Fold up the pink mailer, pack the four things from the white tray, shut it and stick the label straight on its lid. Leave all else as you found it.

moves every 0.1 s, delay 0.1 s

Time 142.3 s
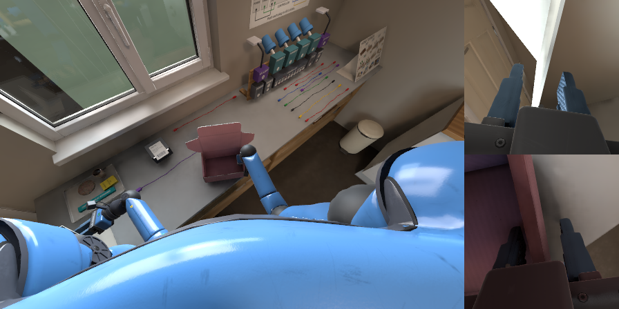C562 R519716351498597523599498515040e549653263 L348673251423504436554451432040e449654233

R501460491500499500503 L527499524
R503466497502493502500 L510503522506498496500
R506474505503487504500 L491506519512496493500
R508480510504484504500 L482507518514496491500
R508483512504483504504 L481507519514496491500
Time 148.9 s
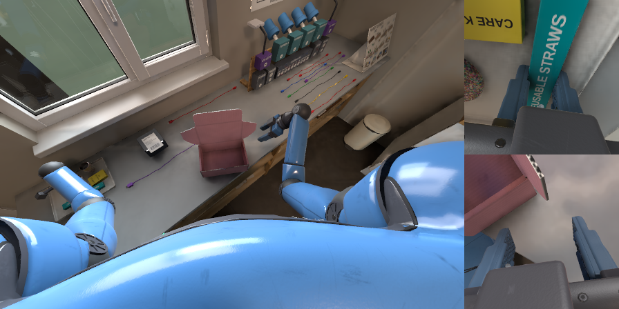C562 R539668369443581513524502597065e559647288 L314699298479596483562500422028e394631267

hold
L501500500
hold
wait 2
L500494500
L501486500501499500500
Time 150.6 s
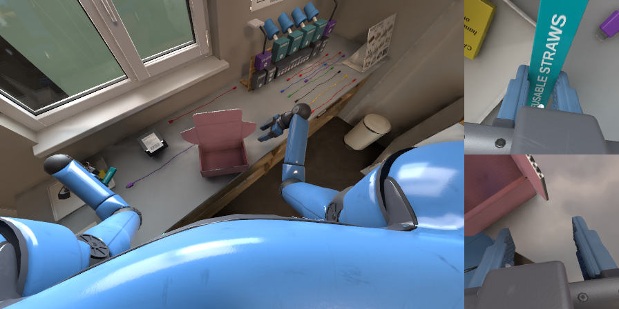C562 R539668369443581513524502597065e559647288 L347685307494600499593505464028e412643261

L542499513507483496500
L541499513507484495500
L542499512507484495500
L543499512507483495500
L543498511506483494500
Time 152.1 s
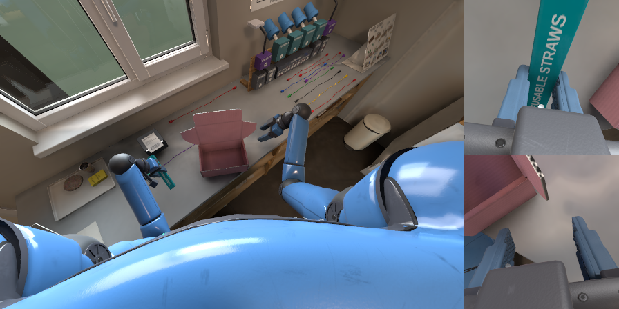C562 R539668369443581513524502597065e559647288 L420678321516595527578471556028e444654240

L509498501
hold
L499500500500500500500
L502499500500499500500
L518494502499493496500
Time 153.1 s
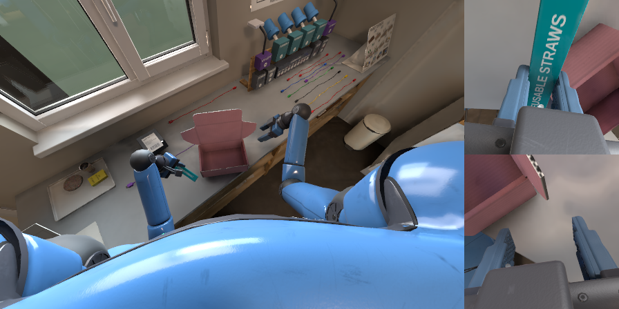C562 R539668369443581513524502597065e558647288 L445671324523593528550463578028e445654238

L542492510495485491500
L541494512493485491500
L541496513492485492500
L541498514492485492500
L540499514491485493500
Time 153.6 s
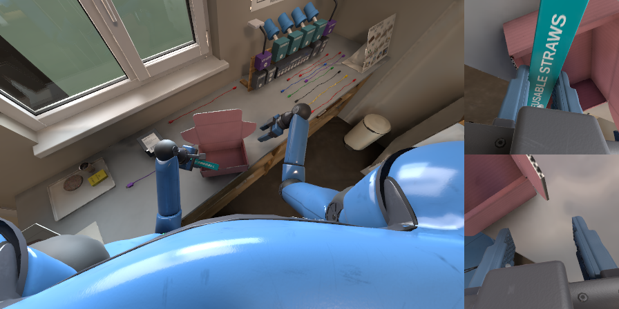C562 R539668369443581513524502597065e559647288 L466669330529592524523468592028e446653245

L538500514490486493500
L537503513489486494500
L534506511488487495500
L529511509487488497500
L524518506486490499500
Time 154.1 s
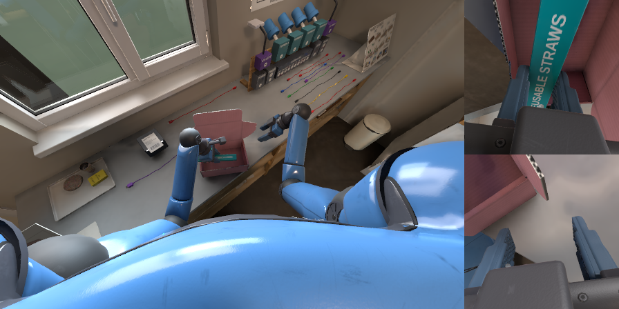C562 R539668369443581513524502597065e559647288 L486671336534593513495488599028e450651257

L515528501484493502500
L506536498484495504500
L501539498491497503500
L500538499
L499531499
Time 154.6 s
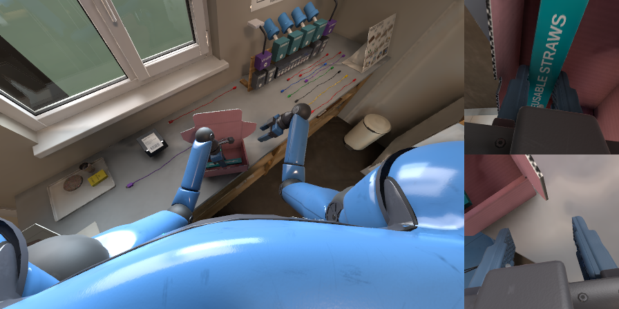C562 R539668369443581513524502597065e559647287 L491689337529595494485511598028e454649265

L499524499
L500516499
L500509500500500501514
L500504500
L500501500
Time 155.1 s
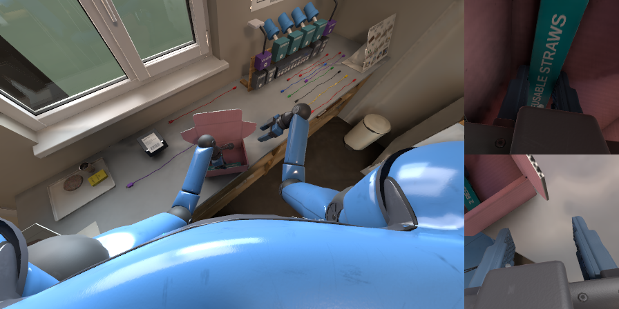C562 R539668369443581513524502597065e559647288 L491699337529596494485511598028e453649263

hold
hold
hold
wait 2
L500489500
L500477500
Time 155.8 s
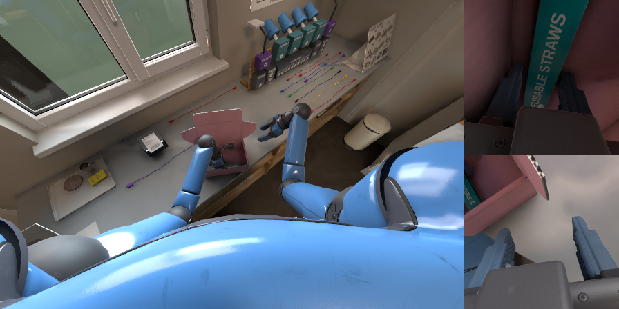C562 R539668369443581513524502597065e559647288 L491699337528596494485511598042e453649263

L500465500
L497460501501501500504
L484465505507501502500
L468474509513502503512
L456480509515503504500
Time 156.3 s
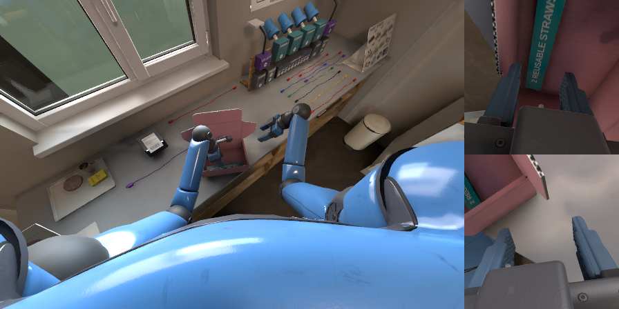C562 R539668369443581513524502597065e558647288 L486681338527596502486502599052e453649264

L451482507514503506508
L449485505512504507500
L448490503509504507508
L446495500506504507500
L446499498504505508504
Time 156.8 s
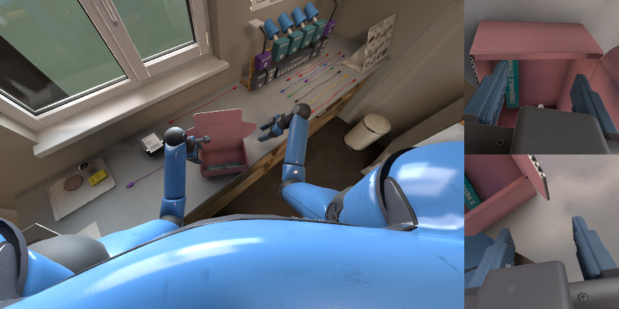C562 R539668369443581513524502597065e559647288 L459673342518596522494479598070e447651257

L445502496503505508500
L445503495502505508500
L446503494501505509500
L446503494500506509500
L446502494499506508500
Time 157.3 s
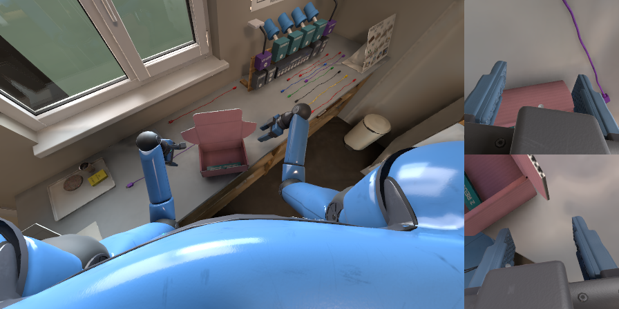C562 R539668369443581513524502597065e559647288 L429673339506597525507475596074e442652255

L446501493498505508500
L446499492498505509500
L446498492498505509500
L445499493498505508500
L445500494498506508500
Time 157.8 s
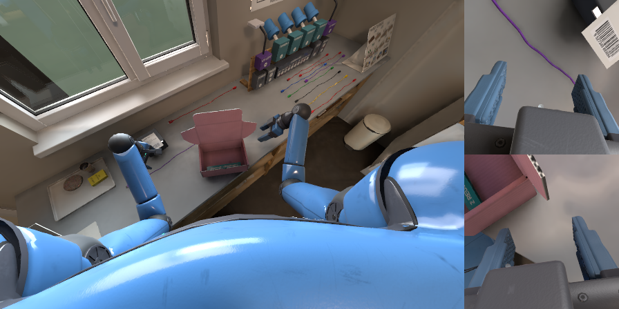C562 R539668369443581513524502597065e559647288 L399673335494597522520479596074e436651257

L446501494498506509500
L446502494499505510500
L446503494499505510500
L446504495499505509500
L445503496500505509500
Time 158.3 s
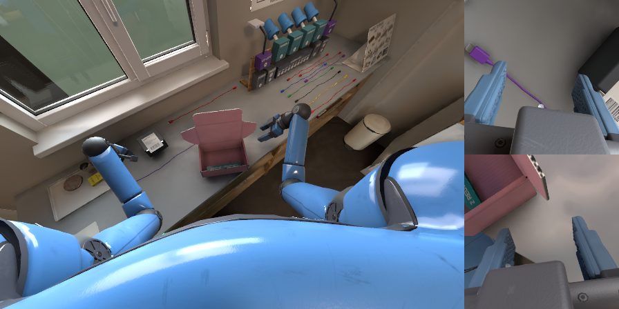C562 R539668369443581513524502597065e559647288 L369675332481596521533486593074e427648261

L445503495500506509500
L446504495499506509500
L446504496500505510500
L446503496500505510500
L446503495500505509500
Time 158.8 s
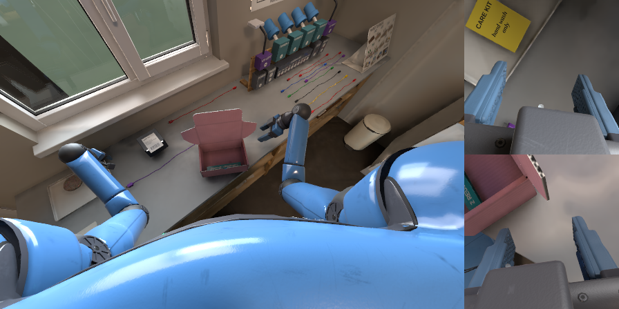C562 R539668369443581513524502597065e559647288 L339677330467592523545493589074e417644264

L446503496500505509500
L450503496500505509500
L469502498500503506500
L490500500
hold
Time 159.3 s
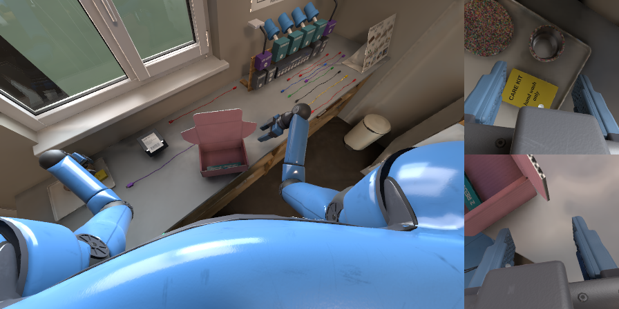C562 R539668369443581513524502597065e559647288 L317678328458587526552500585074e405639266

hold
hold
hold
L499501501
hold
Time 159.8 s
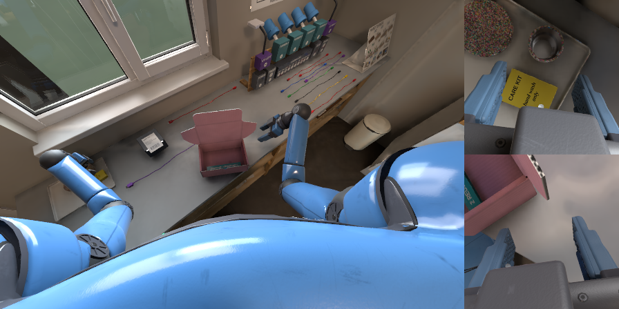C562 R539668369443581513524502597065e559647288 L317678328457587526552500585074e405639266

hold
hold
L492507505
L484515511
L481518513
L482518513
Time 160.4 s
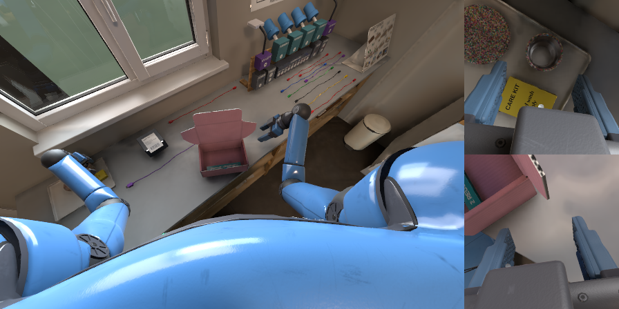C562 R539668369443581513524502597065e558647288 L313682331457587526552500585074e402636268

L484520511
L488522508
L494519504
L498512501
L500505500
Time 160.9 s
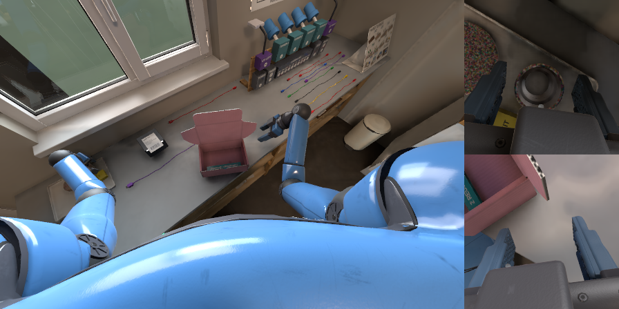C562 R539668369443581513524502597065e559647288 L306693336458587526552500586074e394627274

L500501499
hold
L500500500500500500460
L500500500500501500460
L500499500500501500460
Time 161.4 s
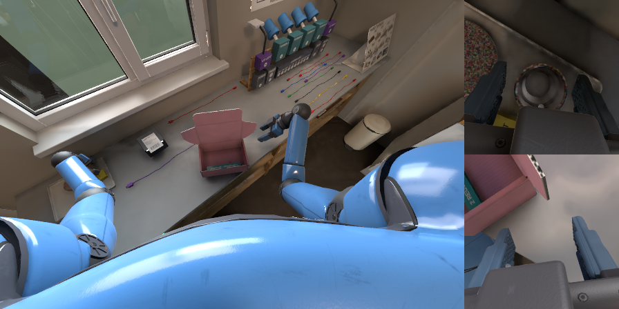C562 R539668369443581513524502597065e559647288 L305694336457587526552500586074e394627274

hold
hold
L500500500500499500460
L500500500500499500460
L501502500500500500490
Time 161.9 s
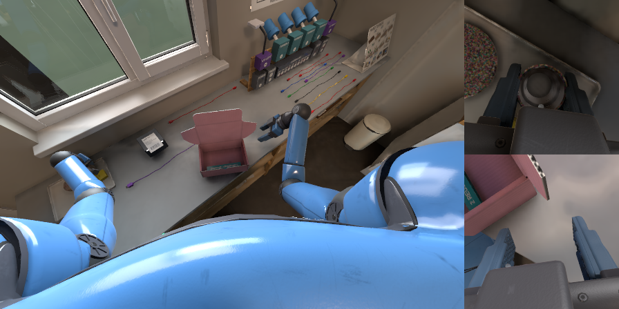C562 R539668369443581513524502597065e558647288 L305694336457587526552500585045e393627274

L501502500500501500490
L501502500500500500490
hold
L500502500500500499500
hold
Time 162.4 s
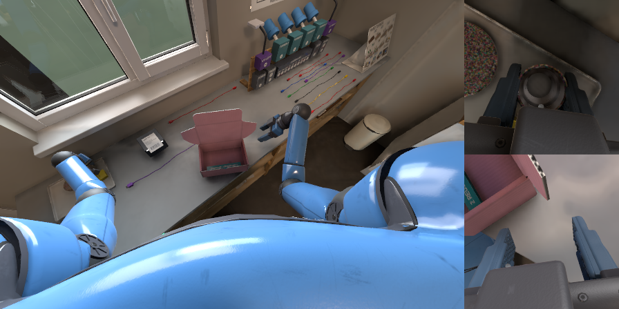C562 R539668369443581513524502597065e558647288 L305694336456586526552500585045e394628274

hold
hold
L501496500
L504490500
L518481503
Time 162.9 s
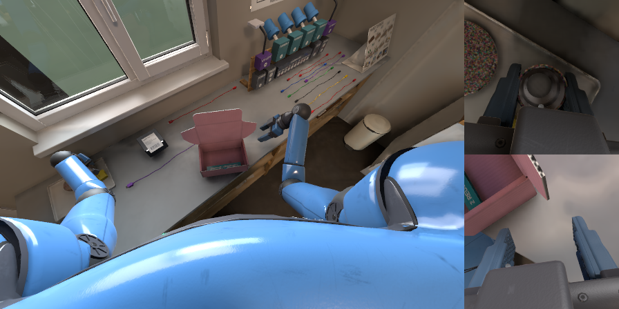C562 R539668369443581513524502597065e559647288 L306693336457587526552500585045e394628274

L536476504499501500500
L547479504
L551484504
L552489504
L552491505
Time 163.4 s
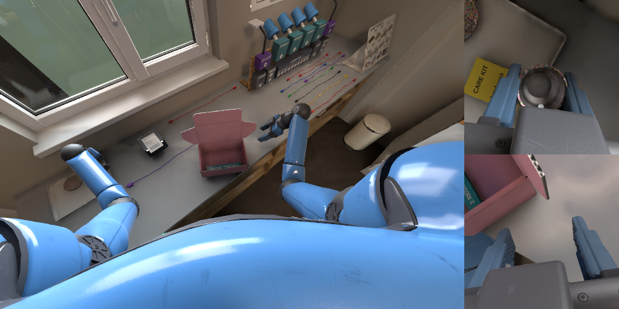C562 R539668369443581513524502597065e558647288 L327682338457587526553501585045e409639269

L552491505499501499500
L553491504
L553491504
L553492504
L552492505500501500500
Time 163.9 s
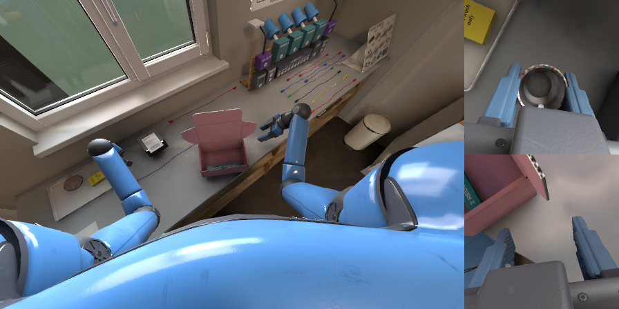C562 R539668369443581513524502597065e559647288 L356678340458587526554501584045e425647263

L552492505
L553492505
L553492505499501499500
L553493505
L553493505
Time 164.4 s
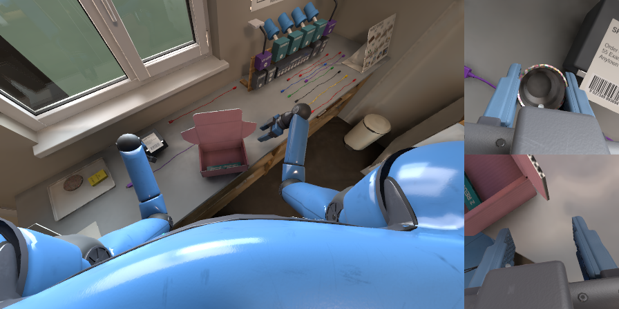C562 R539668369443581513524502597065e559647288 L385673342459587526555501584045e436651258

L552493506
L553492506500501500500
L553493506
L553494506
L553494507500501499500
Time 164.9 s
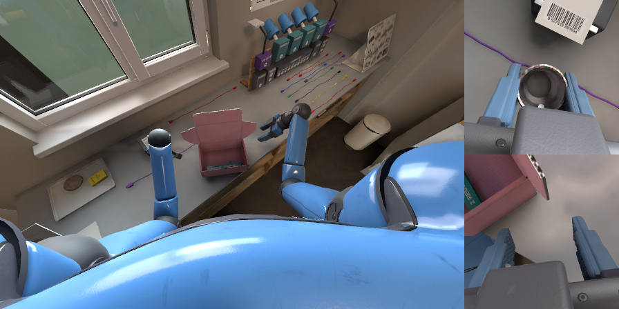C562 R539668369443581513524502597065e559647288 L414669345458587526555502583045e444651257

L552494507
L553495508500501500500
L553496508500501500500
L553498508
L553501508501501499500
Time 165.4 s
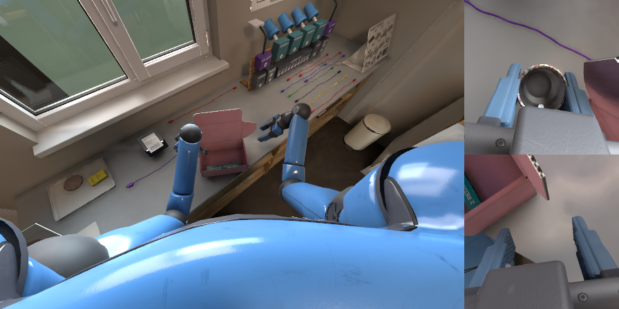C562 R539668369443581513524502597065e559647288 L443667348459587526557502582045e451650262

L551506508501502500500
L549513508501502500500
L542524507
L532535504501501500500
L518539502
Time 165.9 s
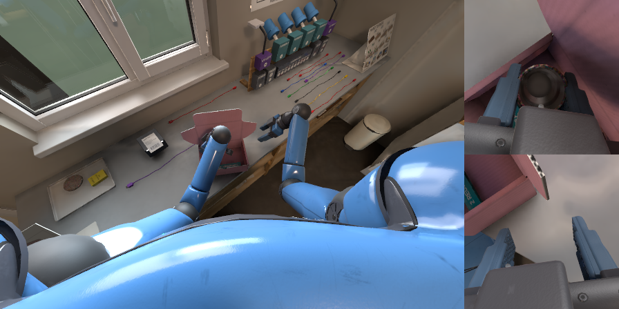C562 R539668369443581513524502597065e558647288 L468675352459587528558501581045e459647266

L505539501501501499500
L500533500
L499525499
L499517499
L500510500500500500519
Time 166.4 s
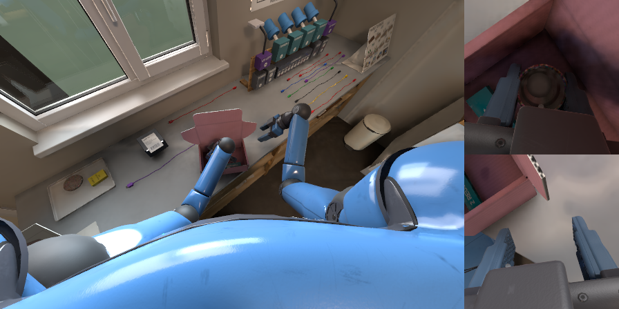C562 R539668369443581513524502597065e559647288 L472693353459587530559500581045e460648264

hold
L500502500
hold
hold
hold
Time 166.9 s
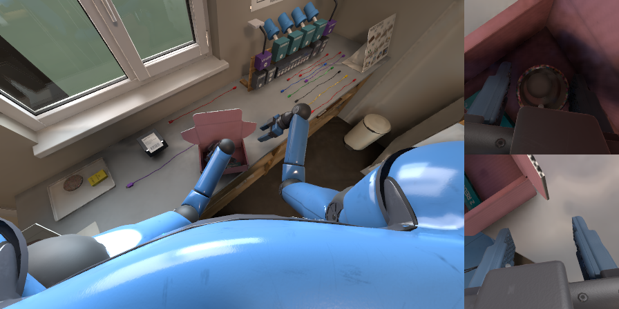C562 R539668369443581513524502597065e559647288 L472695353459586530559500581064e460648264

hold
hold
hold
L500499500
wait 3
L500489499
L500477499
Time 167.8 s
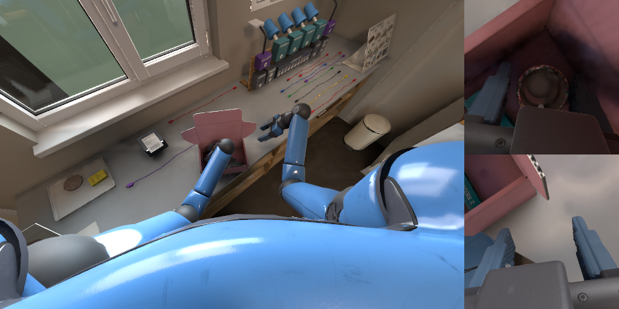C562 R539668369443581513524502597065e559647288 L471694353459586530559500581064e460648264

L500466500
L497460499500500500505
L484463491499499500500
L468472482499498500516
L456485480499497500500
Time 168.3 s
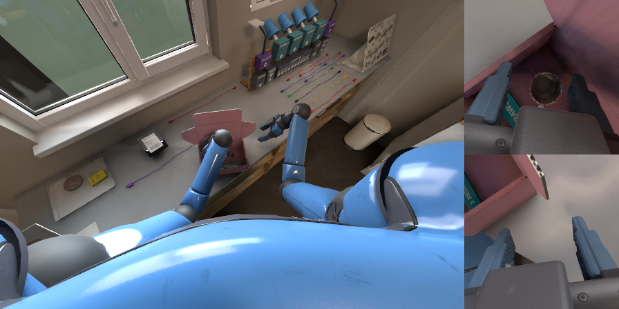C562 R539668369443581513524502597065e558647288 L464674349460587529558500581072e457649262

L450495483499497500518
L447500485500497501500
L447502487500497501504
L448503487
L448504488500498500500
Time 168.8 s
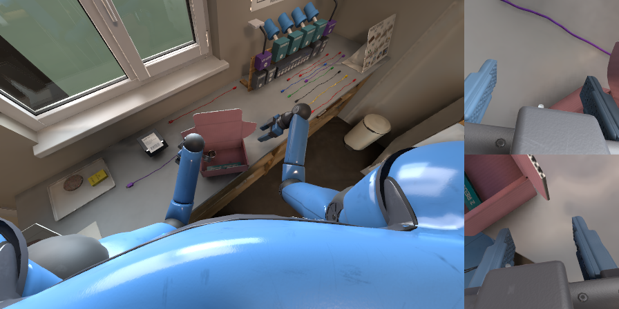C562 R539668369443581513524502597065e559647288 L439673342459587527555500584094e450652254

L447504488500497500500
L448504488500497501500
L448504488500497501500
L448505488
L448504488500498500500
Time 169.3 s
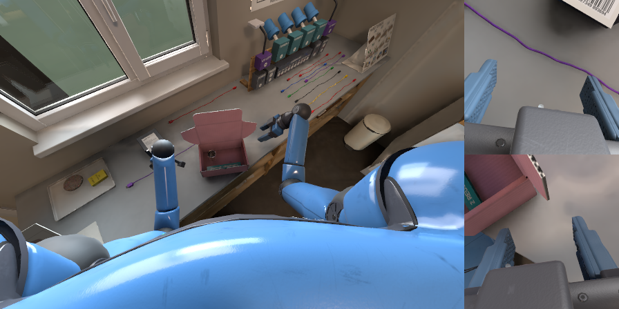C562 R539668369443581513524502597065e559647288 L408676335458587524551500586094e444653246

L448505488500497500500
L447505489500497501500
L447504489500498501500
L448504489500498501500
L448505489500498500500
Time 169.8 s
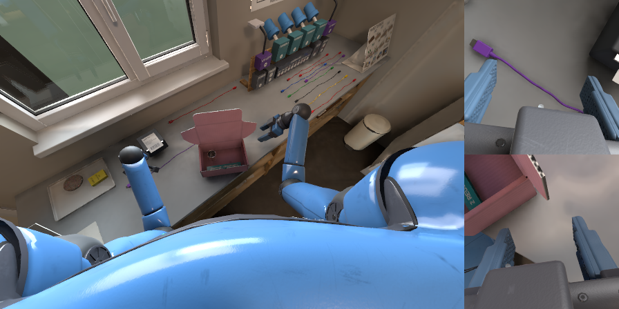C562 R539668369443581513524502597065e559647288 L382678329457587523547500588094e441653247

L448505489500497500500
L448504489
L448504489500498501500
L447504488500497500500
L448504488500497500500
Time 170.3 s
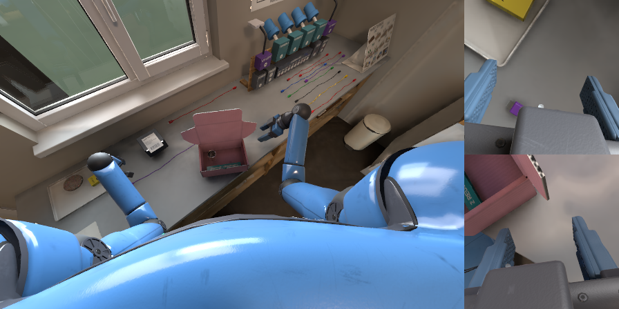C562 R539668369443581513524502597065e559647288 L353681323456587521544500590094e432651253

L448504489
L448505489500498500500
L448504489500497500500
L448504489
L448504489500498501500
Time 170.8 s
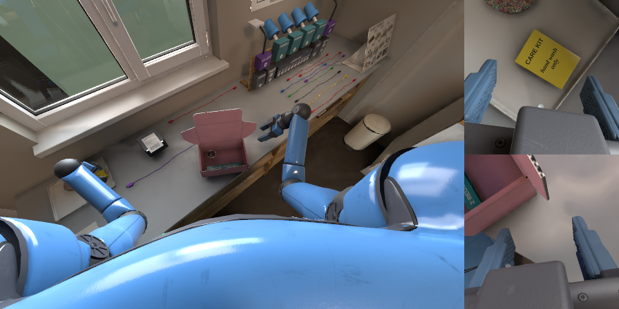C562 R539668369443581513524502597065e559647288 L321684316456588519540500592094e412644260

L449504489500497501500
L452503490
L470502494500499500500
hold
hold
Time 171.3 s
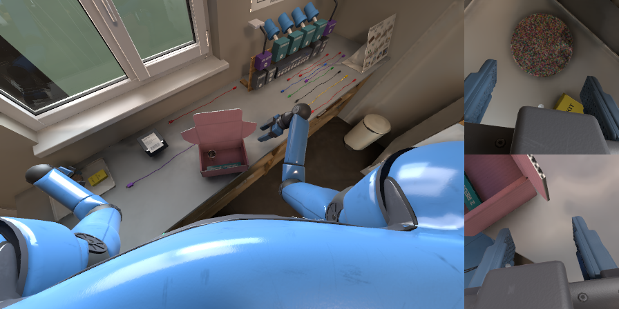C562 R539668369443581513524502597065e559647288 L302686312455588518537500593094e399636263

hold
hold
hold
hold
hold
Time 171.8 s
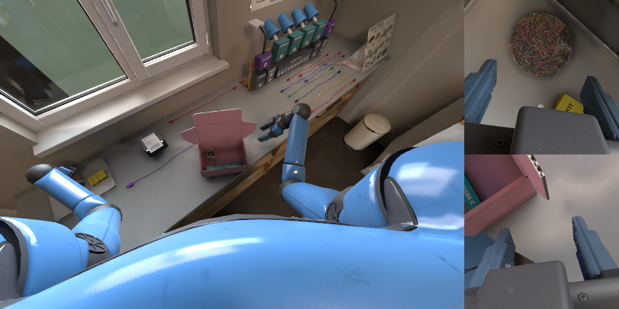C562 R539668369443581513524502597065e559647288 L302686312455587518537500593094e398636263

L500500500
hold
hold
L487509505
L474519510
L472522510
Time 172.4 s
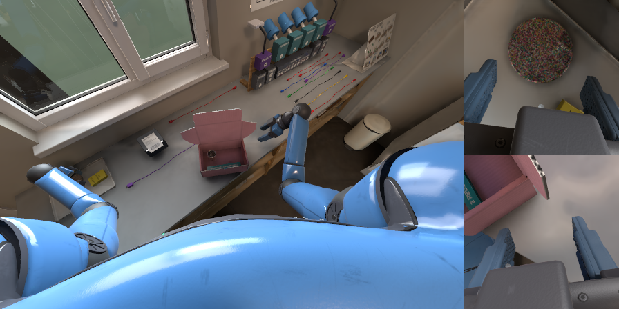C562 R539668369443581513524502597065e558647288 L298689314455587518537500593094e396634264

L479522507
L488518504
L496511502
L500506500
hold
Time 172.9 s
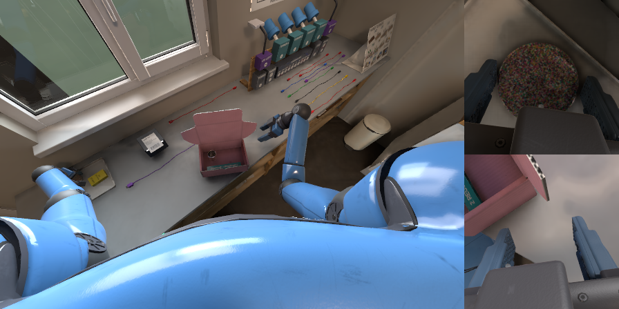C562 R539668369443581513524502597065e559647288 L290699316455587517537500593094e383619270

hold
L499500501501500500460
L500500500501500500460
L500499500500500500460
L501500500500500500460
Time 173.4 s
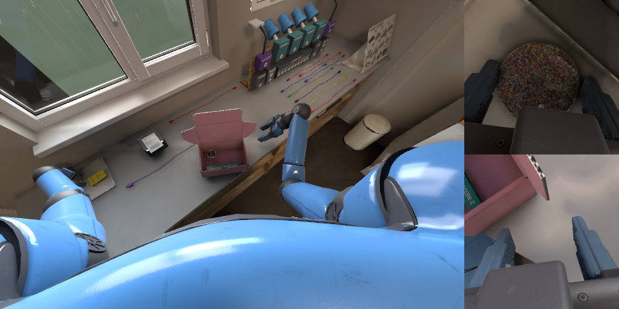C562 R539668369443581513524502597065e559647288 L290699316455587518537500593088e383619270

L500499500500500500490
L500500500500500500490
L500499500500500500490
hold
hold
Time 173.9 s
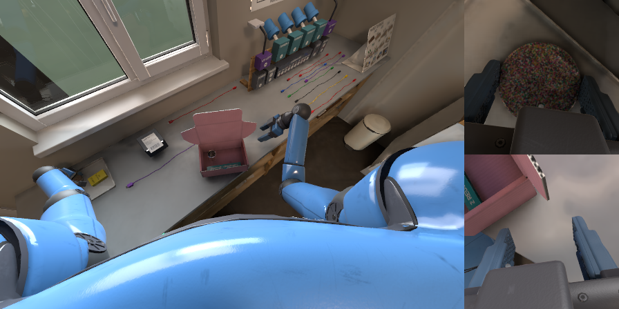C562 R539668369443581513524502597065e559647288 L290699316455587518537500593088e383619270

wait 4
L499499499
hold
hold
hold
L500494500
L501487501
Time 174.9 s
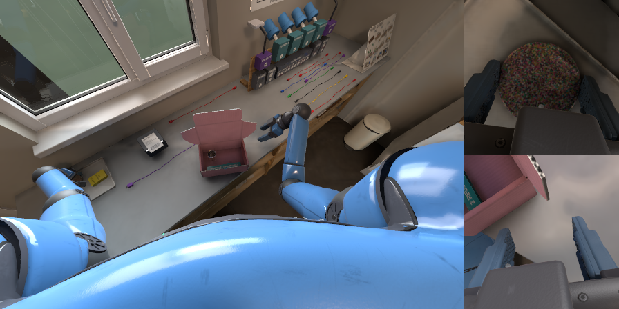C562 R539668369443581513524502597065e559647288 L290698316455587518537500593088e382619270

L509482502500502500500
L519478504500504500500
L524476505500505500500
L533479507500506500500
L545483509500507500500
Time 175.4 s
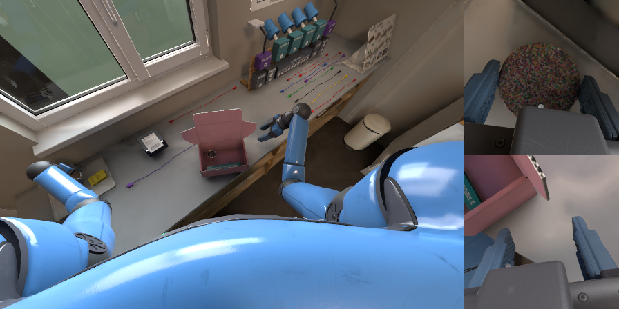C562 R539668369443581513524502597065e559647288 L298687318456587521542500591088e392630267

L552487510499508500500
L554490510499508500500
L554492509500508500500
L554494509500507500500
L555494510500507500500
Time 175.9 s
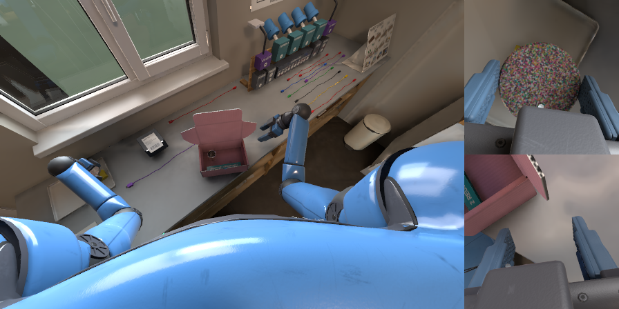C562 R539668369443581513524502597065e559647288 L330681324459587527556501583088e416645260

L555494510500508500500
L555495509500508499500
L555495509499508499500
L555495510499507500500
L554495510500507500500
